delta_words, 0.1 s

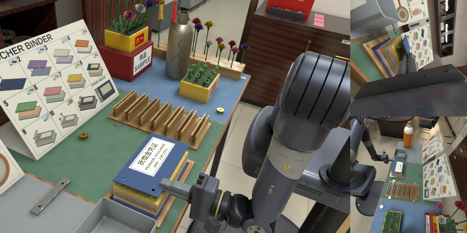R 39 541 478, -93 4 38, -4 -100 2, 3. Base. Camera 621, 7 58 81, 99 -11 0

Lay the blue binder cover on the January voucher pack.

R left 2 down 1 tipaway 0 close 3
